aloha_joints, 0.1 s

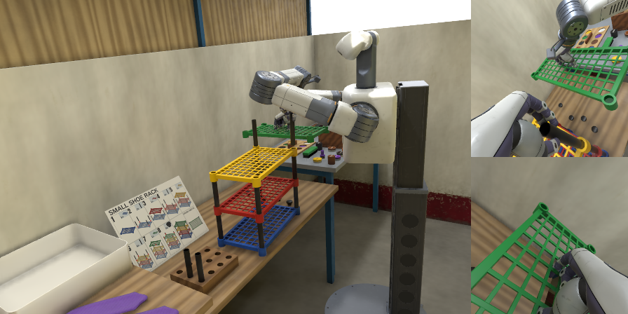R joints -5 82 11 119 59 -72 46, 480 -450 353, 0 0 -100, 96 -28 0, 32, tips 16 14 124, 16 76 125, 6 45 62, -10 43 56, -22 42 51. L joints 114 4 -85 109 81 -70 67, 370 -172 492, -1 -2 -100, -70 72 -1, 14, tips 13 -30 124, 24 -59 125, 6 -59 125, -10 -43 56, -22 -42 51. Torso joints 707. Base. Camera 50 1474 848, 33 -89 -30, -94 -32 -10
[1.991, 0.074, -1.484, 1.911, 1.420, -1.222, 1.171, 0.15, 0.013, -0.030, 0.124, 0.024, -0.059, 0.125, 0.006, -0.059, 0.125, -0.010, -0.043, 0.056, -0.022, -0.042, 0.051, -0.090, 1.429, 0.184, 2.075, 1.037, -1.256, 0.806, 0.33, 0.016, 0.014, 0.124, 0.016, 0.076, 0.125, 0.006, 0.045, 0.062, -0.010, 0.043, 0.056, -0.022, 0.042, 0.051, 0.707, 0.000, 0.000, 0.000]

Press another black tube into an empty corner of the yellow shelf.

[1.961, 0.081, -1.501, 1.930, 1.390, -1.200, 1.193, 0.00, 0.014, -0.044, 0.120, 0.022, -0.051, 0.122, 0.005, -0.053, 0.122, -0.010, -0.042, 0.056, -0.022, -0.042, 0.051, -0.093, 1.426, 0.193, 2.075, 1.037, -1.261, 0.802, 0.18, 0.017, 0.031, 0.122, 0.017, 0.060, 0.122, 0.006, 0.045, 0.062, -0.011, 0.042, 0.056, -0.021, 0.041, 0.052, 0.707, 0.000, 0.000, 0.000]
